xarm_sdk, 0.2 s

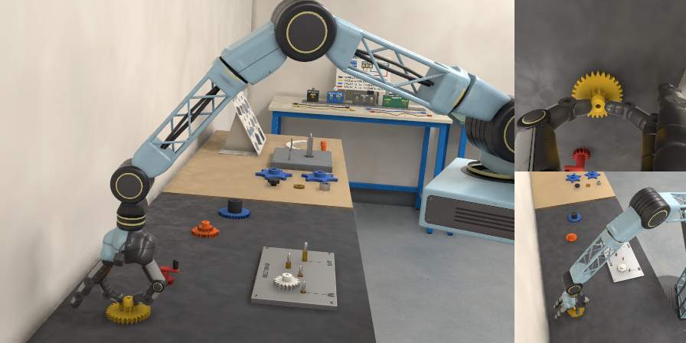R 739 426 889, 5 0 -100, 93 37 4, 18, tips 0 -25 157, 30 105 172, 0 17 160, -30 105 172. Base. Camera -71 1460 1521, 43 -87 -24, -89 -46 6
arm.set_servo_cartesian([738.5, 426.3, 888.8, 177.6, 0.9, 111.5])
arm.set_gripper_position(101)
arm.move_thumb(0.0, -24.9, 157.2)
arm.move_index(30.3, 105.0, 172.0)
arm.move_middle(0.0, 16.6, 159.9)
arm.move_ring(-30.3, 105.0, 172.0)
base.move(0.0, 0.0, 0.0)

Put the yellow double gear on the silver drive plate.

arm.set_servo_cartesian([737.0, 423.8, 895.6, 177.6, 0.9, 111.5])
arm.set_gripper_position(20)
arm.move_thumb(0.0, -18.2, 154.1)
arm.move_index(30.3, 103.1, 173.0)
arm.move_middle(0.0, 5.7, 155.2)
arm.move_ring(-30.3, 103.1, 173.0)
base.move(-0.2, 0.0, 0.0)
